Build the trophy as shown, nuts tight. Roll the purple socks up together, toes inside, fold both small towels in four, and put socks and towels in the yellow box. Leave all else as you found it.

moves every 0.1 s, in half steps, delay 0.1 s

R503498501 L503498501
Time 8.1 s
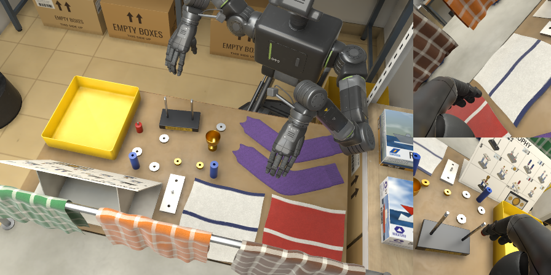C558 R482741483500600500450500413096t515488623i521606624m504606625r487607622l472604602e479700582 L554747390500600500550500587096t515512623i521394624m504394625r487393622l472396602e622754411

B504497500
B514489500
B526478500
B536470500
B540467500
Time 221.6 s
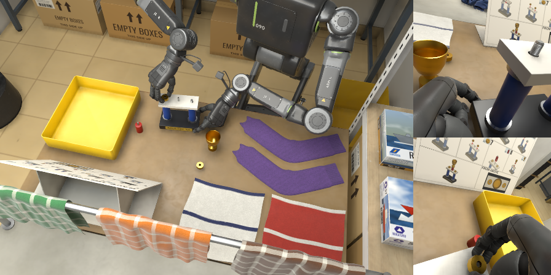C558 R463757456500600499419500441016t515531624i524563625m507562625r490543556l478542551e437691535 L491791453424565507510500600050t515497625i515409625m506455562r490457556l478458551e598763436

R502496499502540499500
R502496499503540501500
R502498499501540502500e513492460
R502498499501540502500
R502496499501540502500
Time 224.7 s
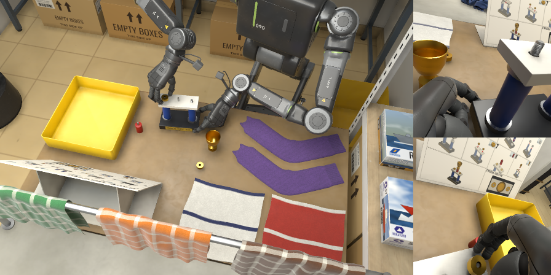C558 R463757456500600500429500430030t515524624i524569625m507569625r490540566l479539560e437691536 L491791453424564508510500599050t516497625i515409625m506455562r490457556l478458551e598763436

R503498501500424500500
R503498501499424498500
R501498502499424498500e499506549
R501498502499424498500
R502498499500426500500
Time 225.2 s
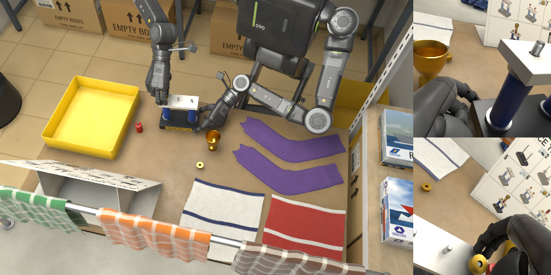C558 R463757456500600501487501401030t515524624i524569625m507569625r490540566l479539560e435695551 L491791453424564508510500599050t516497625i515408625m506455562r490457556l478458551e598763436

R502498499500426500500
R502496499500424500500
R503496501497424499500
R503498501497422499500
R503498501500422500500
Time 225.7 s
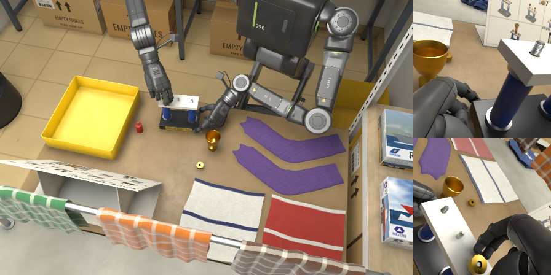C558 R463757456500600500549500413030t515524624i524569625m507569625r490540566l479539560e435697552 L491791453424564508510500599050t516497625i516409625m506455562r490457556l478458551e598763436

R503498501500422500500e500508453
R504498500500424500500
R504498500500424500500
R503498501500424500500
R503498501500426500500e510506436
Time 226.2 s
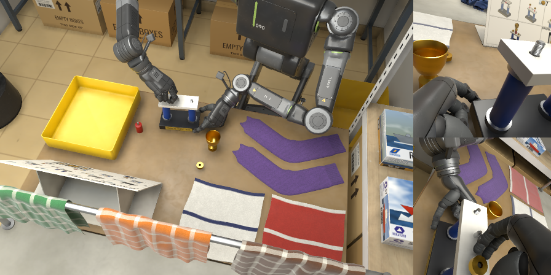C558 R463757456500600500592500461030t515524624i524569625m507569625r490540566l479539560e435700540 L491791453424564508510500599050t516497625i516409625m506455562r490457556l478458551e598763436

R503498501500438500500
R503496501500454500500
R503496501500476500500
hold
hold
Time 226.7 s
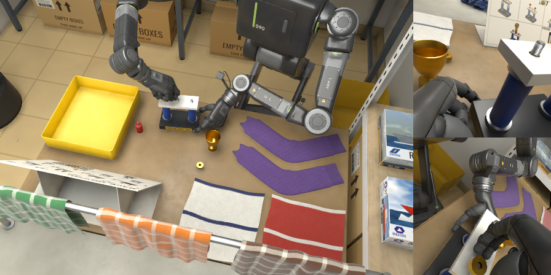C558 R463757456501600500600499500030t515524624i524569625m507569625r490540566l479539560e437702528 L491791453424564508510500599050t516497625i516409625m506455562r490457556l478458551e598764436

hold
Rt500505500i500496500m500496500
hold
Rt500505500i500496500m500496500
Rt500499500i500496500m500496500
Ri500496500m500496500
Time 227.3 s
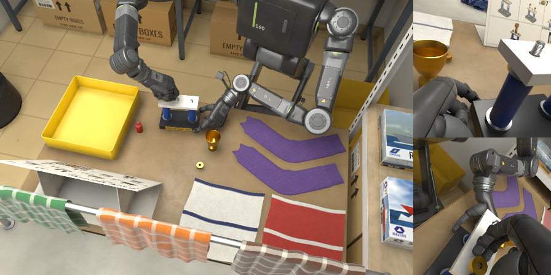C558 R463757456501600500600499500022t515528625i524565625m507565625r490540566l479539560e437702528 L491791453424564508510500599050t516497625i516409625m506455562r490457556l478458551e598764436

Ri500496500m499500500
Rt500502500i499500500m499500500
Rt501514497i499495499m499494498r500501499l500501499 Lt500466496r500499500
Rt502523493i498490497m500489496r500500497l501500497
Rt502519494m500491497l501500497
Rt502521493i498489496m500491496r500500497l501501497
